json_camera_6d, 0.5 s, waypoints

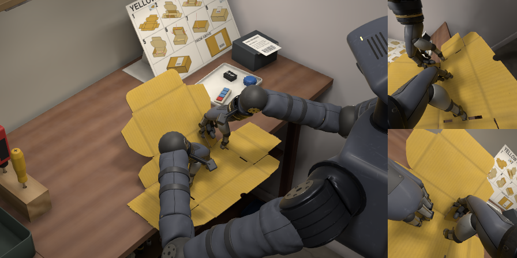R 60 31 1793, -5 78 62, -71 -47 52, 43, tips 15 16 124, 21 86 125, 4 63 121, -13 78 122, -28 80 109. L 9 130 1728, -4 72 69, -53 57 -63, 96, tips 17 10 124, 20 -98 126, 3 -105 125, -13 -105 122, -28 -103 103. Base. Camera 1227, 1 -76 -64
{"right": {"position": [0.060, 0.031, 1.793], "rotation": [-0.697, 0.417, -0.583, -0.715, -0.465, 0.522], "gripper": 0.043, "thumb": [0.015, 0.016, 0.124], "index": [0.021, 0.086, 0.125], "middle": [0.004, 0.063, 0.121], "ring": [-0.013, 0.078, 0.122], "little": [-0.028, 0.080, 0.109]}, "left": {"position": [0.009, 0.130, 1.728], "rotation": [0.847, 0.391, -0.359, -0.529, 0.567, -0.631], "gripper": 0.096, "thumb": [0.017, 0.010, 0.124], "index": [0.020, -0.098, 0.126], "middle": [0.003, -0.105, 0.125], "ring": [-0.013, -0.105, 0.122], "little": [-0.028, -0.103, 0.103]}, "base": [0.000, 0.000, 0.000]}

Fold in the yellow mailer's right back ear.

{"right": {"position": [0.119, 0.005, 1.765], "rotation": [-0.608, 0.309, -0.731, -0.749, -0.529, 0.399], "gripper": 0.047, "thumb": [0.015, 0.016, 0.124], "index": [0.020, 0.075, 0.125], "middle": [0.005, 0.081, 0.126], "ring": [-0.012, 0.077, 0.122], "little": [-0.028, 0.080, 0.109]}, "left": {"position": [0.008, 0.144, 1.738], "rotation": [0.848, 0.384, -0.366, -0.529, 0.557, -0.640], "gripper": 0.082, "thumb": [0.015, -0.005, 0.127], "index": [0.020, -0.090, 0.128], "middle": [0.003, -0.104, 0.126], "ring": [-0.013, -0.105, 0.122], "little": [-0.028, -0.104, 0.102]}, "base": [0.000, 0.000, 0.001]}
